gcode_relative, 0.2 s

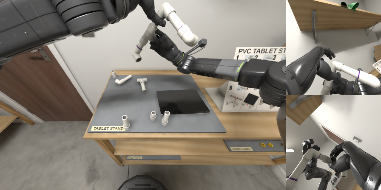R 565 -43 315, -61 69 40, 79 47 39, 19, tips 15 30 124, 24 62 125, 5 65 125, -11 43 56, -22 42 51. L 534 -67 393, 50 -71 -50, -57 16 -81, 58, tips 15 -10 125, 24 -83 125, 6 -83 125, -10 -40 66, -21 -39 60. Base. Head 0 35. Camera 170 -6 409, 71 0 -71, 0 -100 0

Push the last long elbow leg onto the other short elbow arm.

T1 G91 G1 X-0.7 Y3.0 Z0.5 A0.0 B0.0 C0.0 S3.9
T2 G91 G1 X-0.8 Y3.2 Z0.5 A-0.2 B0.0 C0.0 S58.3
M100 (base) -0.2 1.5 0.0
